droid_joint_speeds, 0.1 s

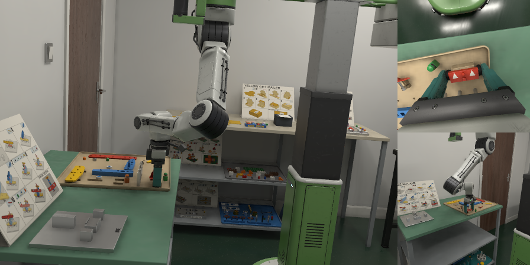R joints -95 52 137 126 -33 -84 -55, 498 -5 27, 0 0 -100, -6 100 0, 79. Torso joints 608. Base. Camera 383 1546 528, -2 -98 -20, -100 0 7

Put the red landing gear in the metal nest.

[-0.51, -0.23, 0.03, 0.05, 0.15, -0.23, 0.45, 0.26, 0.001, 0.000, 0.000, 0.00]
